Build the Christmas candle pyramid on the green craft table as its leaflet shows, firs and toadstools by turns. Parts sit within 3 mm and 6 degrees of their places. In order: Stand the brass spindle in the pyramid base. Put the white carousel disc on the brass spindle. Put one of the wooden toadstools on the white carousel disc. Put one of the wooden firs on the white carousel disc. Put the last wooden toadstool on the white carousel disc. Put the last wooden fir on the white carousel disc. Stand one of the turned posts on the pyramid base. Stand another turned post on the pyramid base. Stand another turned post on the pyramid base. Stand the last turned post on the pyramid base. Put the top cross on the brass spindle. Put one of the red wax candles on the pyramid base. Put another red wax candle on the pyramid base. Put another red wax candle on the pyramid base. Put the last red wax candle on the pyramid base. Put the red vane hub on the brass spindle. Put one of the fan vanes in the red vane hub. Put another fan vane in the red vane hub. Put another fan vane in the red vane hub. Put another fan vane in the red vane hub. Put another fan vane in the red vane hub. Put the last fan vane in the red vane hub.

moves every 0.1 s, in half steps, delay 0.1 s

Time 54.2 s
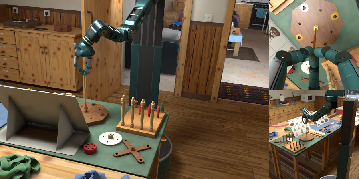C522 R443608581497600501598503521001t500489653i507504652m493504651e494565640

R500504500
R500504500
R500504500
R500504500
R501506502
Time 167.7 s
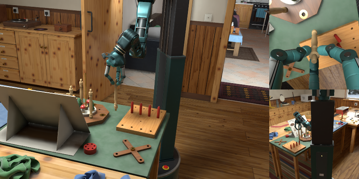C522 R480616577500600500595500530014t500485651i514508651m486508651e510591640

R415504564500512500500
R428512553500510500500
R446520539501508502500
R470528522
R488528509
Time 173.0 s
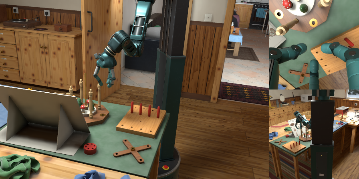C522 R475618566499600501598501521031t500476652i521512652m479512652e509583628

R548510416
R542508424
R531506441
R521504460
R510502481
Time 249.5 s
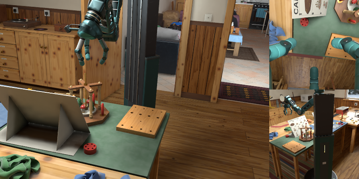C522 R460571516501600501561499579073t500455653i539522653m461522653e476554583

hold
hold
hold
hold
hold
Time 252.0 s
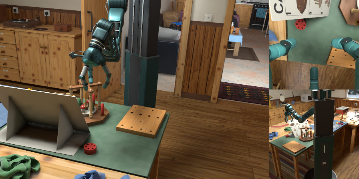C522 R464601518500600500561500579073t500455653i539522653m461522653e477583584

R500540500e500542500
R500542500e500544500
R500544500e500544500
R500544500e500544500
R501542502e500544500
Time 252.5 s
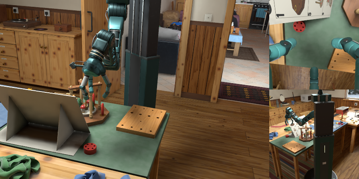C522 R464612518500600500561500579073t500455653i539522653m461522653e477595584

R501544502e500544500
R500544500e500544500
R500544500e500544500
R500540500e499542498
R500540500e499542498
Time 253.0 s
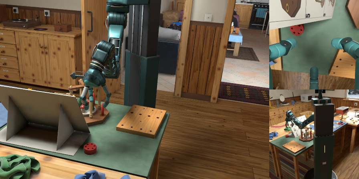C522 R464623518500600500561500579073t500455653i539522653m461522653e477606584

R500536500e499540498
R498530501e499536496
R498518501e499524496
R500508500
hold
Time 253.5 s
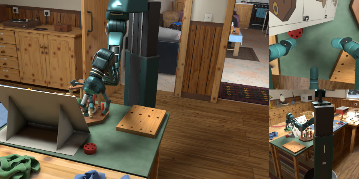C522 R464630518500600500561500579073t500455653i539522653m461522653e477614584

hold
hold
hold
R515510490500498500500
R533520479500494500500
R554532467500490500500
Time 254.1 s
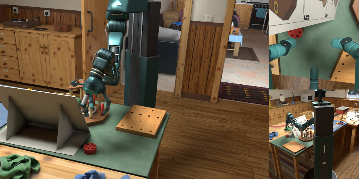C522 R466631517500600500560500580073t500455653i539522653m461522653e479613583

R565540457500488500500
R559546452500486500500
R542548452499488498500
R514550456497488499500
R488550462497490499500
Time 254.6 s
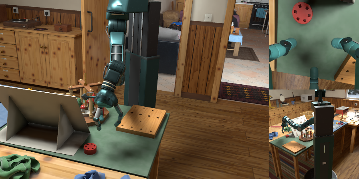C522 R479642506500600501551499586073t500455653i539522653m461522653e484610581

R458550473
R437548481499496498500
R426546491
R429542499
R450538504
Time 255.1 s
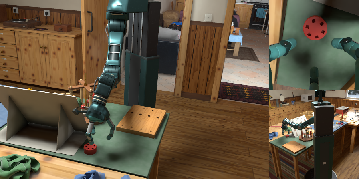C522 R466655500501600501547499588073t500455653i539522653m461522653e476609580

R475534503
R493522503
hold
hold
hold
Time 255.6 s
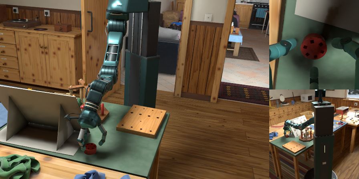C522 R461660501501600500547499588073t500455653i539522653m461522653e474610581

R500514500
R502530499499500503500
R502536499
R502530499
R500516500
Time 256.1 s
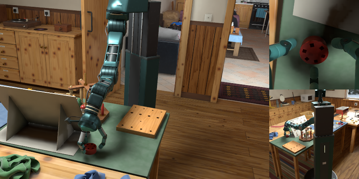C522 R461666501499600500547500588073t500455653i539522653m461522653e475611582

hold
hold
Rt500503500i497498500m503498500
Rt500509500i492495500m507496500
Rt500503499i498499499m502499499
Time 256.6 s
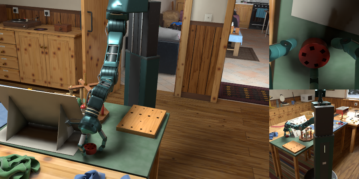C522 R461667501499600500547500588067t500458653i536521653m464521653e475611582

Rt500507498i492495498m508495498
Rt500503500i497498500m502499500
Rt500504501i496498501m503498501
Rt500503501i497499501m503498501
Rt500504499i494496498m506496499
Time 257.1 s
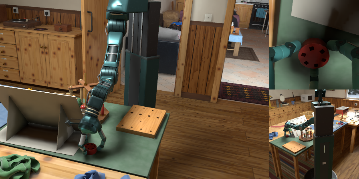C522 R461667501499600500547500588055t500464653i530518653m469518653e475611582

Rt500511496i485491494m514492495
Rt500517494i478487490m521488491
Ri479488491
Rt500516494i479488491m521488491
hold
hold
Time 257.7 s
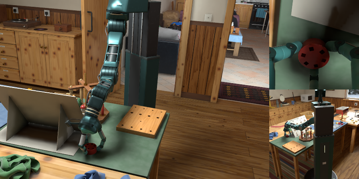C522 R461667501499600500547500588050t500466652i529516652m471517652e475611582

R499476498
R502450495500498500500
R506420481498490501500
R512404470500482500500
R513394461500478500500
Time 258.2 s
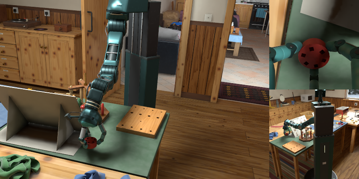C522 R462653497499600499541501591050t500466652i529516652m471517652e475606579

R514392463502480499500
R512394476502488499500
R508400493499498498500
R498420518499510498500
R487438539500520500500
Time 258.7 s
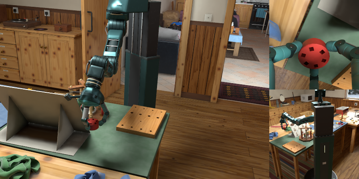C522 R465627493500600499535501594050t500467652i529516652m471517652e475593572

R481458546500524500500
R481472539500520500500
R488488524502512499500
R495498508
hold
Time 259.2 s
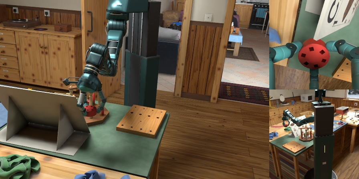C522 R461620501500600499547501588050t500467652i529516652m471517652e474597573

hold
hold
hold
R500496500
R500488500e502490499
R500478500e501478502
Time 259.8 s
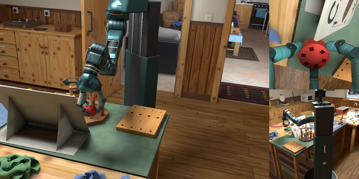C522 R461619501500600500547500588050t500467652i529516652m471517652e474596573

R500466500e501464502
R501454502e500456500
R501446502e501452497
R500448500e501454497
R500456500e502458499
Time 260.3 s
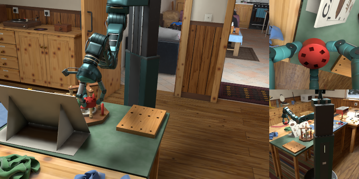C522 R461608501500600499547501588050t500467652i529516652m471517652e474585573

R500460500e500460500
R500460500e500460500
R498462501e501462502
R498460501e501460502
R500456500e500458500
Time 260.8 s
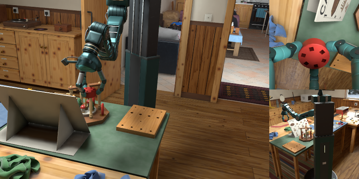C522 R461597501500600500547500588050t500467652i529516652m471517652e474574573

R500458500e502460499
R501462502e503464501
R501462502e501462502
R500460500e501460502
R500460500e500458500
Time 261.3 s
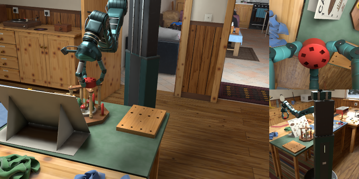C522 R461587501500600500547500588050t500467652i529516652m471517652e474563573

R500458500e500458500
R500458500e500460500
R500462500e500462500
R500468500e501466502
R500478500e501472504
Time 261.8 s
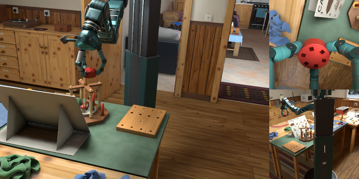C522 R461577501500600500547500588050t500467652i529516652m471517652e474553573

R498490501
hold
hold
R500496500
hold
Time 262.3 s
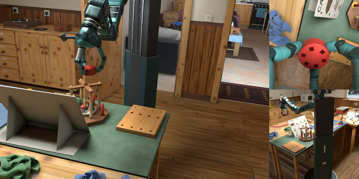C522 R461575501500600500547500588050t500467652i529516652m471517652e474552573

hold
B495500498
B485500496
B473500494
B462500494
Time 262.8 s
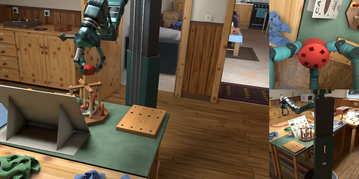C522 R461576504500600500549500587050t500467652i529516652m471517652e477551577

R511494507499500503500 B452500492
B444500489
B438500486
B434500483
B431500481
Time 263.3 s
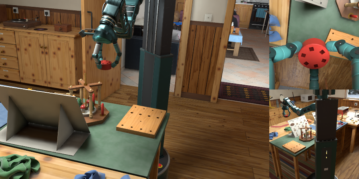C522 R479575523499600500553501585050t500467652i529516652m471517652e497552594

B431500481
B433500481
B438500481
B445500482
R495502498 B453500485
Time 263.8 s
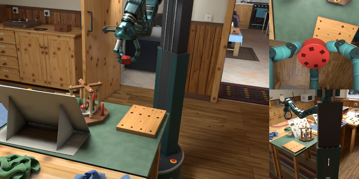C522 R498575544499600499559501581050t500467652i529516652m471517652e520552613

B463500488
B474500491
B486500495
Rt500516495i479487491m521487490
hold
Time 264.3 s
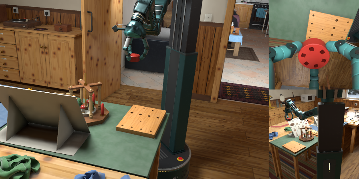C522 R505575551499600499561501579050t500467652i529516652m471517652e529552620

hold
hold
hold
hold
R483504511500504500500
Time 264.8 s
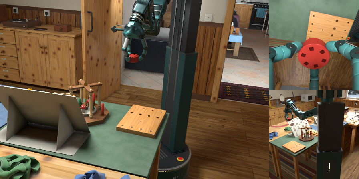C522 R504575551499600500561501579050t500466652i529516652m471517652e529552620

R458514520500506500500
R431524532500510500500
R417526542500514500500
R409528549500516500500
R407528549500516500500
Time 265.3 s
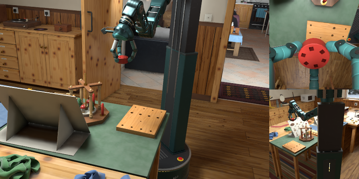C522 R487581559499600500569501573050t500466652i529516652m471517652e520557625

R406532550500516500500i480487492m521487491
R403532549500518500500i480487492m521487491
R403534549500518500500i480487492m521487491
R405534548500516500500i480487491m521487491
R406534550501516502500i480487491m521487491
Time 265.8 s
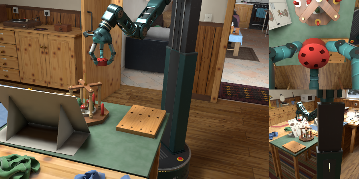C522 R462590572500600500579500561050t500466652i529517652m471517652e508560634

R409536549501516502500i480487491m521487491
R424538541500514500500i480487491m521487491
R441540531500510500500i480487491m521487491
R464540518i480487491m521487491
R486534507499502503500i480487491m521487491
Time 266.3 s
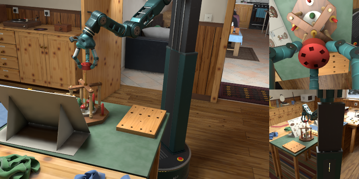C522 R444600582500600500585500553050t500466652i529517652m471517652e500560639

R498520501i480487491m521487491
Ri480487491m521487491
Ri480486491m521487491
R500500500i480486491m521487491
R500502500i480486491m521487491
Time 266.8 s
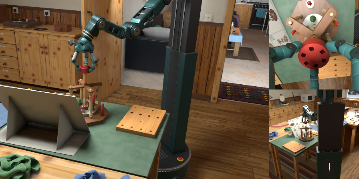C522 R444602582499600500585501553050t500466652i529517652m471517652e501561640

R500504500500502500500i480486491m521487491
R503508501499502498500i480486491m521487491
R503508501i480486491m521487491
R500506500i480486491m521487491
R500506500i480486491m521487491
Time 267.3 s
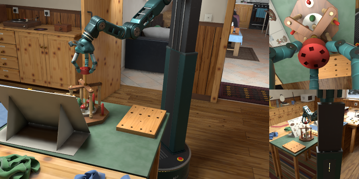C522 R444604582500600500585500552050t500466652i529517652m471517652e501562640

R500506500i480486491m521487491
R500506500i480486491m521487491
R500506500i480486491m521487491
R500508500i480486491m521487491
R500510500i480486491m521487491
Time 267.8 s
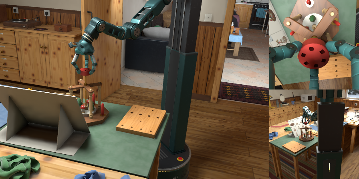C522 R444606582500600499585500552050t500466652i529517652m471517652e501562640

R500510500i480486491m521487491
R501510502i480486491m521487491
R500510500i480486491m521487491
R500510500i480486491m521487491
R500506500i480486491m521487491
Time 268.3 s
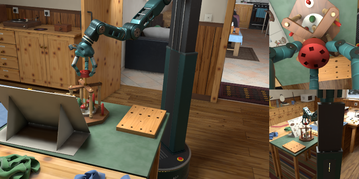C522 R444609582500600500585500552050t500466652i529517652m471517652e501563641

Ri480486491m521487491
Ri480486491m521487491
Ri480486491m521487491
Rt500512496i485489494m516490494
Rt500504499i495496499m506496499
Rt500499500i501500500m499500500
Rt500499500
R500502500t500498500i501501500m499501500
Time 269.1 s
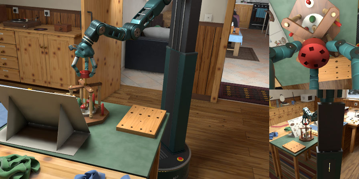C522 R444609582500600499585500552054t500465652i530517652m469518652e501563641

Rt500498500i502501500m499501500
Rt500494500i506503500m495503500
hold
hold
Rm498501500
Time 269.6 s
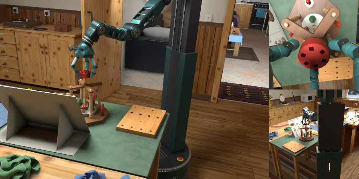C522 R444609582500600500585500552065t500459652i535520652m465520652e501563641

hold
R500498500
hold
R500498500
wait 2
R500484500t500505500i495497500m504497500
R500468500t500510500i490494500m509495500
R500452500t500511500i490494500m510494500
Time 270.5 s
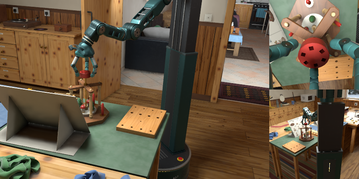C522 R444607582500600499585500552062t500461652i534520652m466520652e501562640

R500448500t500511500i490494500m510494500
R500450500t500511500i490494500m510494500
R500462500t500505500i496498500m504498500
R500480500t500506498i491495496m509495497
Rt500501500i498499500m502499500
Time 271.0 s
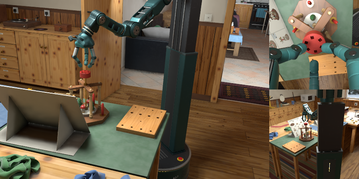C522 R444596582500600499585501552032t500476652i521512652m479512652e500559639

R500498500t500503501i498499501m503498501
hold
Rt500504499i494497498m506497498
Rt500501500i499500500m501500500
B505500498
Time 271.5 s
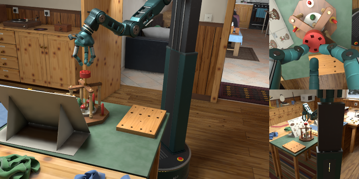C522 R444595582500600500585500552020t500481652i515509651m485509651e500559639

B513500495
B524500491
B533500486
R490506497 B542499482
B550499479
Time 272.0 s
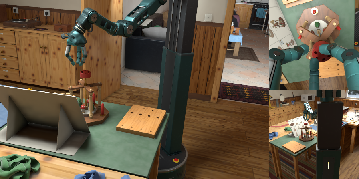C522 R428595581500600499587501549023t500480652i517510652m483510652e485559636

R494502502 B557499478
B563499476
B567498472
B570498470
B571498471
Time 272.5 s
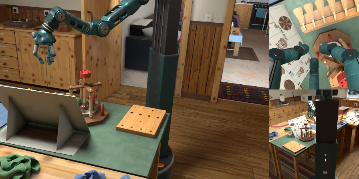C522 R386595581500600500592500540023t500480652i517510652m483510652e449559630

B572498471
B570498471
B568498472
B564498475
B558499477
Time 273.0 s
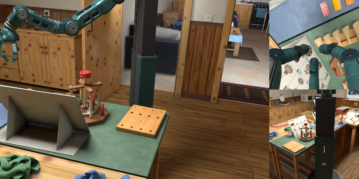C522 R341595586500600500595500530023t500480652i517510652m483510652e409559628

B551499480
B543499482
R506496500 B535499485
B525500490
B516500494
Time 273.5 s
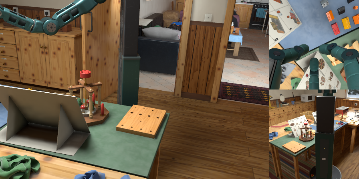C522 R315596591500600500597500525023t500480652i517510652m483510652e385559629

hold
hold
hold
hold
hold
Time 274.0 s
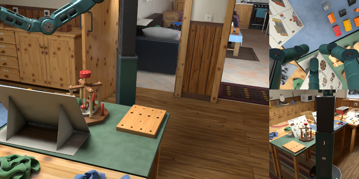C522 R314595591500600500597501524023t500480652i517510652m483510652e384559629

hold
hold
hold
hold
R518510496500506500500
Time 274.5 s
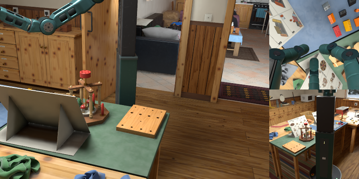C522 R313595591500600500597500524023t500480652i517510652m483510652e384559629

R535524491500514500500
R558540483500522500500
R573550479500528500500
R587556476500532500500
R589558475502534499500
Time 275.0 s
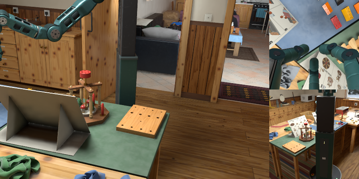C522 R329605587499600499600501504023t500480652i517510652m483510652e395570627

R591560475501536497500
R589562475499536498500
R589562475500534500500
R591562475502534499500
R590560473502534499500
